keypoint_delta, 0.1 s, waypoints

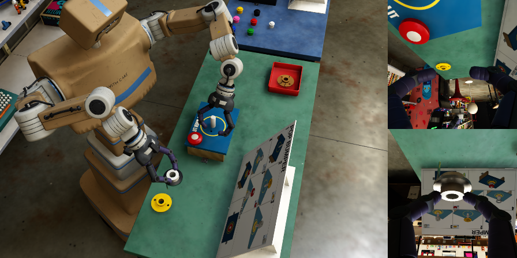R -111 987 598, 55 81 -21, 35 0 94, 31, tips 0 -24 145, 0 24 146. L 16 1061 806, -29 84 -46, 84 0 -54, 45, tips 0 31 130, 0 -30 131. Base. Camera 1215, -3 79 61, 100 4 0

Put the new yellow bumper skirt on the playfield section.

R500500499506500515495500488t500512496i500483494 L498499500498501503505501497t500500500i500500500 B501497493
